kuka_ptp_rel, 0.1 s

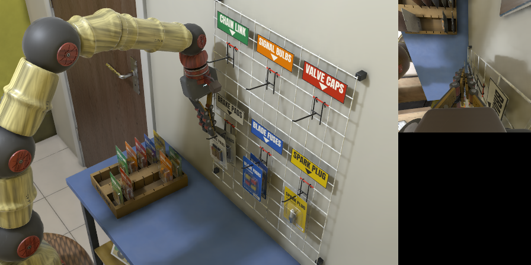R joints -25 10 20 86 -12 60 -74, 598 206 318, 14 -14 -98, 96 25 10, 0. Torso joints 238. Base. Camera 133 -851 1249, 29 71 -64, 92 -39 -1

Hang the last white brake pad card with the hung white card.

PTP_REL {A1 0.02, A2 0.00, A3 -0.17, A4 -0.17, A5 0.05, A6 0.34, A7 -0.10}
GRIP(15.9)
